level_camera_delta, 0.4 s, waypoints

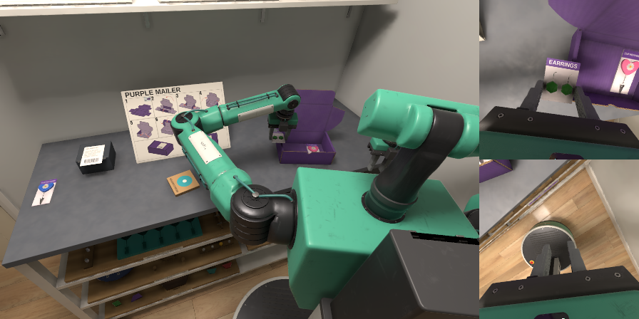R 518 596 636, -1 100 0, 100 1 -9, 30. L 191 625 838, 0 98 18, 100 0 1, 55. Base. Camera 747, 3 67 74, 100 -4 0

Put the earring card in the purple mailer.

R500500500 L646507508500500500490 B500500500
